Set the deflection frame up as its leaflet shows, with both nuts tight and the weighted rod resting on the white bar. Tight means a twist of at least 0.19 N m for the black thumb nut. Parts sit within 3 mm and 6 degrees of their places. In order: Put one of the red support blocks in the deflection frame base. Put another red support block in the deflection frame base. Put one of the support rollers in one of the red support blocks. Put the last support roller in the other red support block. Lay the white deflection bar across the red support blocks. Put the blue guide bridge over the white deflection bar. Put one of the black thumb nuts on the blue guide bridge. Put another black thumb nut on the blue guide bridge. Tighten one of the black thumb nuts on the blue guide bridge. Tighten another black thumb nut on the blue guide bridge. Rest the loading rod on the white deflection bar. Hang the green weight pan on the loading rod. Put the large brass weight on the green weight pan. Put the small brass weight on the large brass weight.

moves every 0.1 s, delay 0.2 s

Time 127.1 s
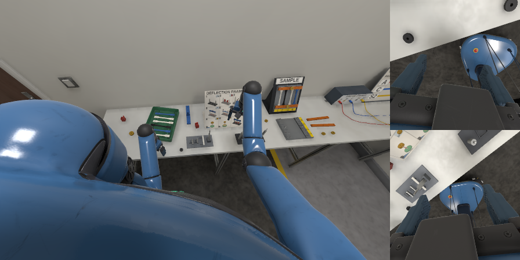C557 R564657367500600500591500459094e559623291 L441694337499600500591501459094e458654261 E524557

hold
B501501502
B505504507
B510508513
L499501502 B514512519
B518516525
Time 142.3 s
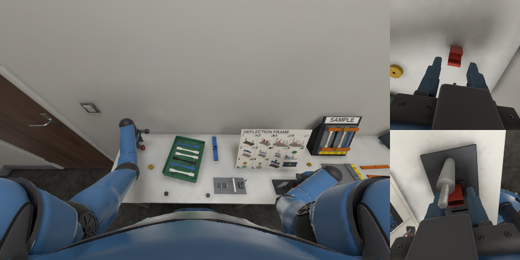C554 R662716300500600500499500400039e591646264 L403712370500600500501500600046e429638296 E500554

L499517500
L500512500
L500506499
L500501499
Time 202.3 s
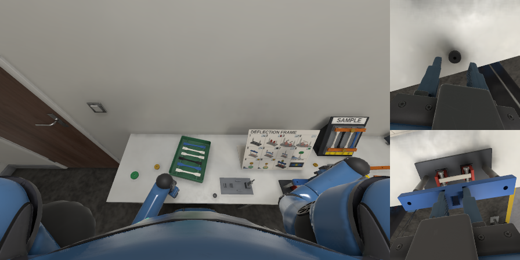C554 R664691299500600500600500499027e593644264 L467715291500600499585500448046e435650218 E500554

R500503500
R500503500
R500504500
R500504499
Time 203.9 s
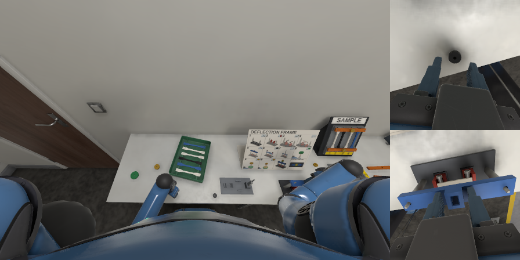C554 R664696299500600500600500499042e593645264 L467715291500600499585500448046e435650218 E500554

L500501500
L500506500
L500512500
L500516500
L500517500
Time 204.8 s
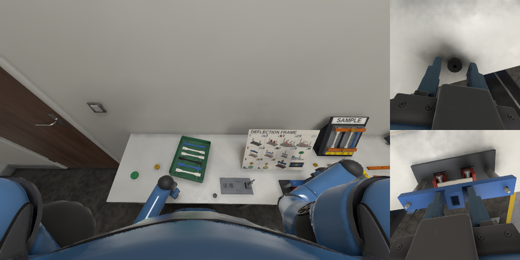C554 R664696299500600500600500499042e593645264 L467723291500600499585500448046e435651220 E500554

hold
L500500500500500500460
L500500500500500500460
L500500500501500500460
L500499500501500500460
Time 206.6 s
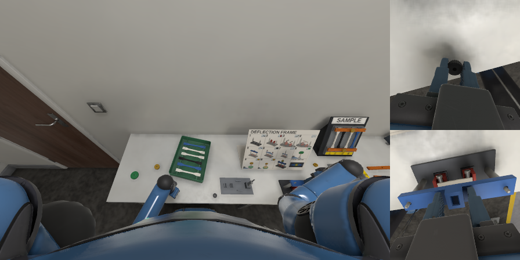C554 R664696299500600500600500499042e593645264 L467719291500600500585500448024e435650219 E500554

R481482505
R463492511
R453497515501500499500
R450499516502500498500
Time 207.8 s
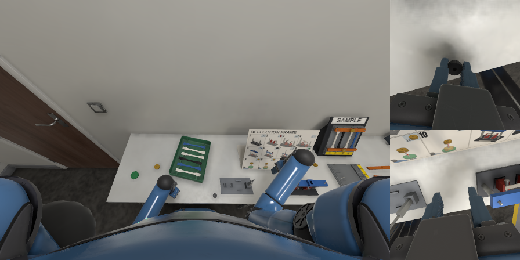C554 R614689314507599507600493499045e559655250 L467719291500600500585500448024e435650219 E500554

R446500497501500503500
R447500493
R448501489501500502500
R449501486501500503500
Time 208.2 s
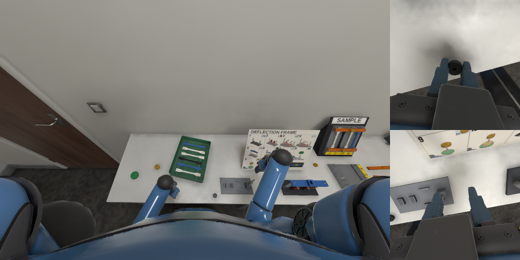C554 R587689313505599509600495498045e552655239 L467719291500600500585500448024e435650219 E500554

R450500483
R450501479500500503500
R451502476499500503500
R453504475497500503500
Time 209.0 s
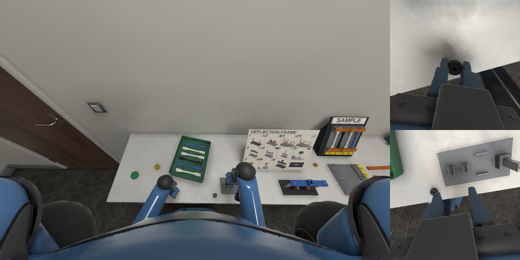C554 R544692295501600502600499498045e561651218 L467719291500600500585500448024e435650219 E500554

R474537487
R484538491
R492532496
R497524499
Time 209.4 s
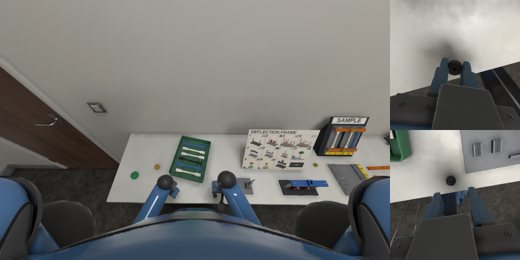C554 R533706289501600500600499498045e569650218 L467719291500600500585500448024e435650219 E500554

R499512500
hold
R500500500
hold
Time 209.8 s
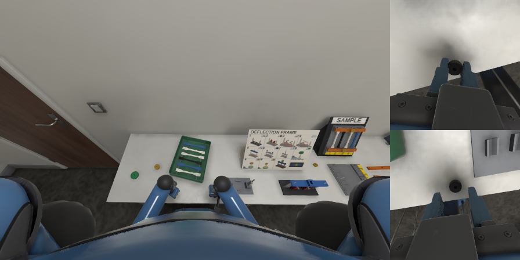C554 R531714288500600500600500498045e569650218 L467719291500600500585500448024e435650219 E500554

hold
R500501500500497500500
R500502500500494500500
R500503500500492500500
R500504501500490500500
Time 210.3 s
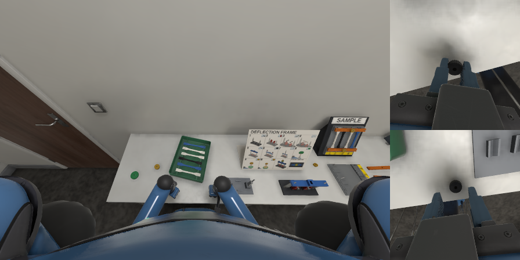C554 R531715288500600500600500502045e569650218 L467719291500600500585500448024e435650219 E500554

R501505501500489500500
R501507500500489500500
R500512499500491500500
R500516500500495500500
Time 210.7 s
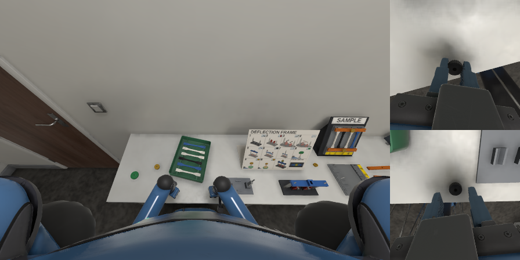C554 R532718288500600500598500520045e569650218 L467719291500600500585500448024e435650219 E500554

R500515500500498500500
R500512500
R500506500
hold
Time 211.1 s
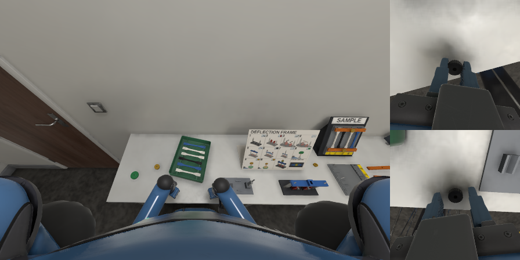C554 R532724288500600500597500523045e569650219 L467719291500600500585500448024e435650219 E500554

R500500500
R500500500500500500460
R500500500500500500460
R500500500500500500460
R500500500500500500461
hold
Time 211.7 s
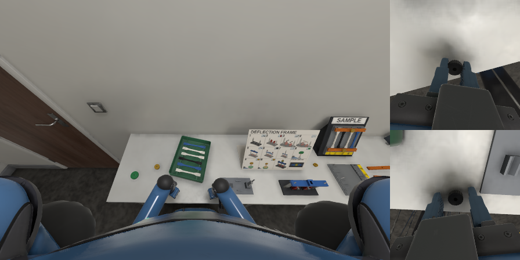C554 R532724288500600500597500523031e569650219 L467719291500600500585500448024e435650219 E500554

hold
R500497500
R500493500
R500490500
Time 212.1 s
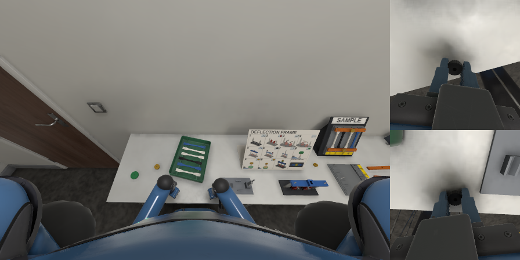C554 R532723288500600500597500523024e569650219 L467719291500600500585500448024e435650219 E500554

R500488500
R500491499
R500496499
hold
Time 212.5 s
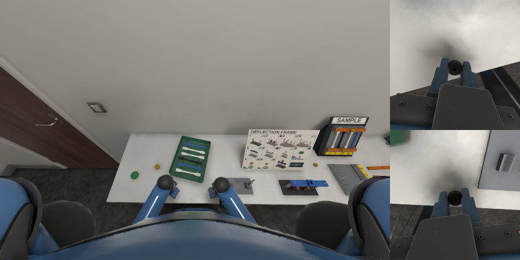C554 R532719288500600500597500523024e569650218 L467719291500600500585500448024e435650219 E500554

hold
R505493507 L501491507
R509486515 L503482515
R512481520 L504475521500499500500
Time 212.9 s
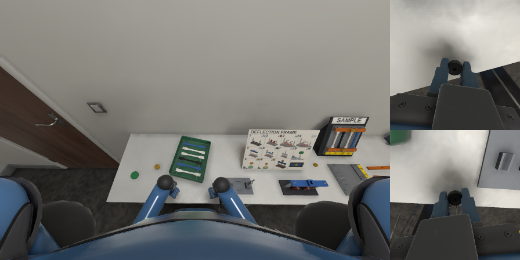C554 R533717290500600500597500523024e568650218 L467716294500600500585500448024e435651220 E500554

R513479522 L504472524
R512482519 L503476521
R509487514500499499500 L503483515
R504493507 L502491508500499500500
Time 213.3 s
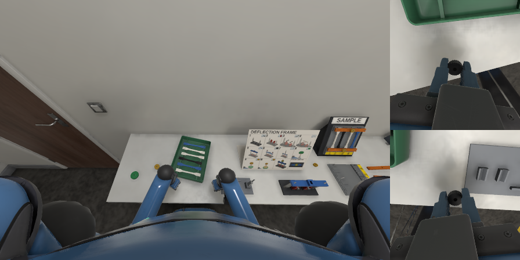C554 R538710298499600500597501523024e562652221 L469706302500600500586500449024e440653227 E500554

L500497502
R500500500 L500499500500500500500
hold
L500500500
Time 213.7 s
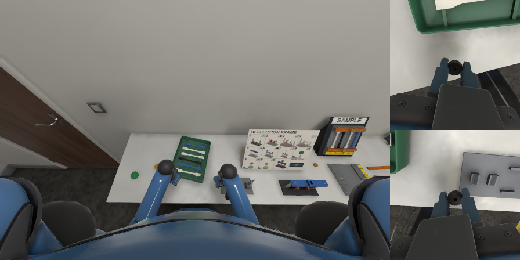C554 R539708300500600500597500524024e561652223 L469704304500600500586500449024e441654230 E500554

B499498500
B498495500
B496492500
B495489500
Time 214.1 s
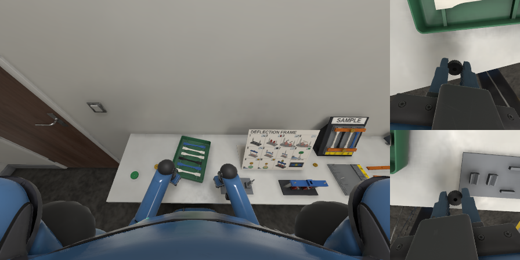C554 R539708300500600500597500524024e562652223 L470704304500600500586500449024e441654229 E500554

B493486500
B491483500
B490480500
B489477500
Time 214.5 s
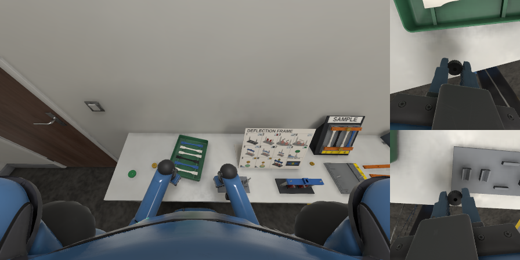C554 R539708300500600500597500524024e561652223 L469704304500600500586500449024e441654230 E500554

B488475500
B486472500
B485469500
B484467499
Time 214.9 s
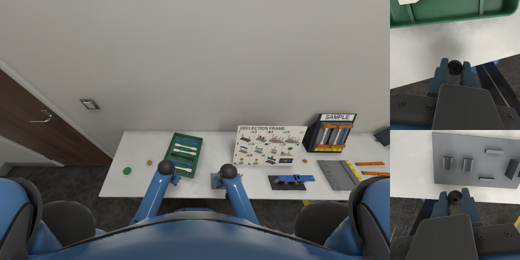C554 R539708300500600500597500524024e561652223 L470704304500600500586500449024e441654230 E500554

B483465499
B482463500
B481461500
B480459500
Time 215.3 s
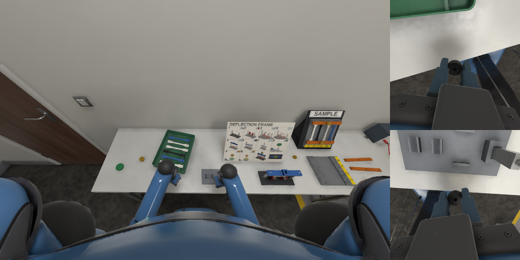C554 R539708300500600500597500524024e559652224 L469704304500600500586500449024e439654231 E500554

B479458500
B479457500
B478456500
B478455500
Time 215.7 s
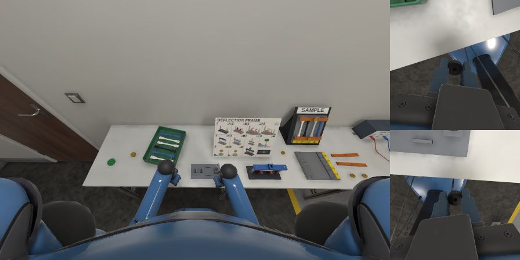C554 R539708300500600500597500524024e559652224 L469704304500600500586500449024e438654231 E500554

B477454499
B477454499
B477454500
B478454500
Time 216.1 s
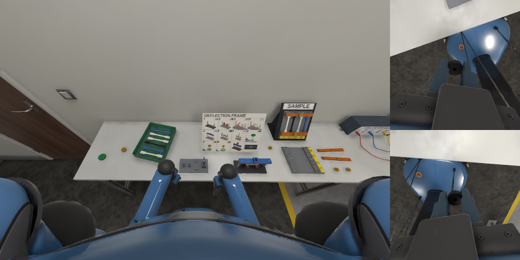C554 R539708300500600500597500524024e558652224 L469704304500600500586500449024e438654231 E500554

B478454500
B478454500
B478455500
B479457500
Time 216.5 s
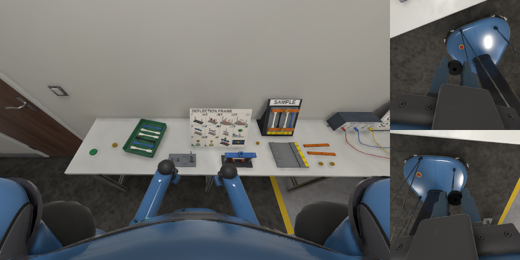C554 R539708300500600500597500524024e561652223 L469704304500600500586500449024e441654230 E500554

B479458500
B480459500
B481461500
B482463499
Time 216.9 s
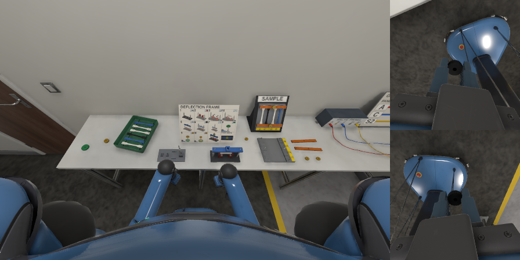C554 R539708300500600500597500524024e559652225 L469704304500600500586500449024e438654231 E500554

B482464499
B483466500
B485469500
B486471500
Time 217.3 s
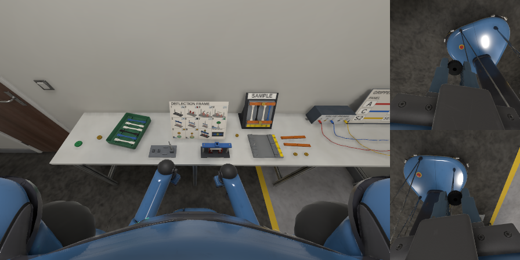C554 R539708300500600500597500524024e559652224 L469704304500600500586500449024e439654231 E500554

B487474500
B489477500
B490479500
B491482500
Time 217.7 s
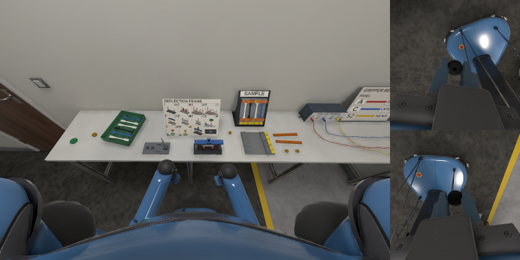C554 R539708300500600500597500524024e559652224 L469704304500600500586500449024e439654231 E500554

B493485500
B495488500
B496491500
B497495500
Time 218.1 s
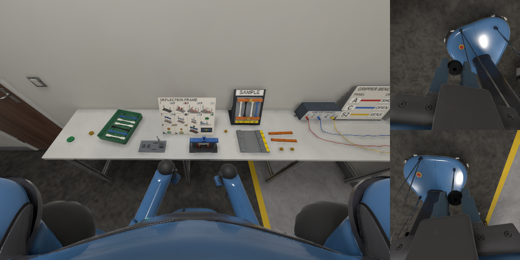C554 R539708300500600500597500524024e560652224 L469704304500600500586500449024e440654230 E500554

hold
hold
R499499500
hold
